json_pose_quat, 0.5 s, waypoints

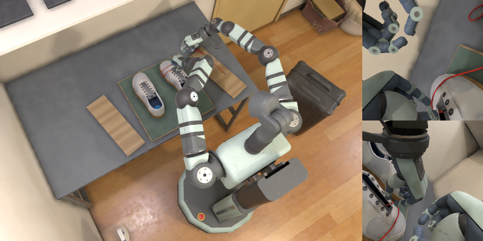R 645 -92 920, 4 30 -95, 25 92 30, 0, tips 15 31 90, 16 48 92, 6 36 63, -8 34 56. L 615 -11 873, 9 32 -94, -100 3 -9, 3, tips 12 -28 104, 13 -51 105, 5 -37 63, -8 -34 55. Base. Camera -35 455 2260, 26 -23 -94, -52 -85 6
{"right": {"position": [0.645, -0.092, 0.920], "rotation": [0.001, -0.128, -0.980, -0.152], "gripper": 0.000, "thumb": [0.015, 0.031, 0.090], "index": [0.016, 0.048, 0.092], "middle": [0.006, 0.036, 0.063], "ring": [-0.008, 0.034, 0.056]}, "left": {"position": [0.615, -0.011, 0.873], "rotation": [0.148, -0.692, 0.702, 0.082], "gripper": 0.003, "thumb": [0.012, -0.028, 0.104], "index": [0.013, -0.051, 0.105], "middle": [0.005, -0.037, 0.063], "ring": [-0.008, -0.034, 0.055]}, "base": [0.000, 0.000, 0.000]}

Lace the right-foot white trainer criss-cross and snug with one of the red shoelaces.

{"right": {"position": [0.644, -0.092, 0.920], "index": [0.016, 0.048, 0.091], "ring": [-0.008, 0.034, 0.055]}, "left": {"position": [0.614, -0.019, 0.864], "rotation": [0.238, -0.657, 0.698, 0.159], "thumb": [0.013, -0.028, 0.104]}}
